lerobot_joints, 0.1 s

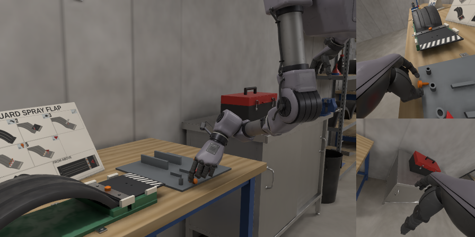R joints 8 51 127 -137 87 -152, 428 -294 359, 0 0 -100, 100 0 0, 96, tips 15 -12 123, 26 105 124, 5 106 125, -16 106 122, -40 102 103. L joints -17 -3 88 -39 -87 147, 248 376 26, 25 19 -95, 69 -72 4, 17, tips 15 -24 124, 22 -69 126, 5 -43 74, -11 -41 65, -27 -38 59. Torso joints 677. Base. Camera -721 788 409, 93 -33 -17, -33 -94 0
{"right_j1.pos": 8.3, "right_j2.pos": 51.4, "right_j3.pos": 127.4, "right_j4.pos": -136.7, "right_j5.pos": 87.2, "right_j6.pos": -151.6, "right_grip.pos": 100, "right_thumb_x.pos": 15.0, "right_thumb_y.pos": -12.0, "right_thumb_z.pos": 123.1, "right_index_x.pos": 25.9, "right_index_y.pos": 105.4, "right_index_z.pos": 124.4, "right_middle_x.pos": 5.0, "right_middle_y.pos": 106.3, "right_middle_z.pos": 125.3, "right_ring_x.pos": -16.1, "right_ring_y.pos": 106.2, "right_ring_z.pos": 121.7, "right_little_x.pos": -39.7, "right_little_y.pos": 102.0, "right_little_z.pos": 103.2, "left_j1.pos": -17.3, "left_j2.pos": -3.0, "left_j3.pos": 88.4, "left_j4.pos": -38.8, "left_j5.pos": -87.2, "left_j6.pos": 147.3, "left_grip.pos": 18, "left_thumb_x.pos": 15.0, "left_thumb_y.pos": -24.1, "left_thumb_z.pos": 124.4, "left_index_x.pos": 22.4, "left_index_y.pos": -68.8, "left_index_z.pos": 125.8, "left_middle_x.pos": 5.0, "left_middle_y.pos": -43.1, "left_middle_z.pos": 73.9, "left_ring_x.pos": -11.4, "left_ring_y.pos": -40.6, "left_ring_z.pos": 65.5, "left_little_x.pos": -27.1, "left_little_y.pos": -38.0, "left_little_z.pos": 59.1, "t1.pos": 677.1, "forward.pos": 0.0, "left.pos": 0.0, "turn_left.pos": 0.0}

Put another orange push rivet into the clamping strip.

{"right_j1.pos": 8.3, "right_j2.pos": 51.3, "right_j3.pos": 127.4, "right_j4.pos": -136.7, "right_j5.pos": 87.2, "right_j6.pos": -151.6, "right_grip.pos": 100, "right_thumb_x.pos": 15.0, "right_thumb_y.pos": -12.0, "right_thumb_z.pos": 123.1, "right_index_x.pos": 25.9, "right_index_y.pos": 105.4, "right_index_z.pos": 124.4, "right_middle_x.pos": 5.0, "right_middle_y.pos": 106.3, "right_middle_z.pos": 125.3, "right_ring_x.pos": -16.1, "right_ring_y.pos": 106.2, "right_ring_z.pos": 121.8, "right_little_x.pos": -39.7, "right_little_y.pos": 102.0, "right_little_z.pos": 103.2, "left_j1.pos": -16.6, "left_j2.pos": -2.8, "left_j3.pos": 86.0, "left_j4.pos": -38.6, "left_j5.pos": -85.8, "left_j6.pos": 148.4, "left_grip.pos": 17, "left_thumb_x.pos": 14.9, "left_thumb_y.pos": -24.1, "left_thumb_z.pos": 124.3, "left_index_x.pos": 22.2, "left_index_y.pos": -68.9, "left_index_z.pos": 125.8, "left_middle_x.pos": 5.0, "left_middle_y.pos": -43.5, "left_middle_z.pos": 73.6, "left_ring_x.pos": -11.6, "left_ring_y.pos": -40.5, "left_ring_z.pos": 65.0, "left_little_x.pos": -27.4, "left_little_y.pos": -37.9, "left_little_z.pos": 58.8, "t1.pos": 677.1, "forward.pos": 0.1, "left.pos": 0.0, "turn_left.pos": 0.0}
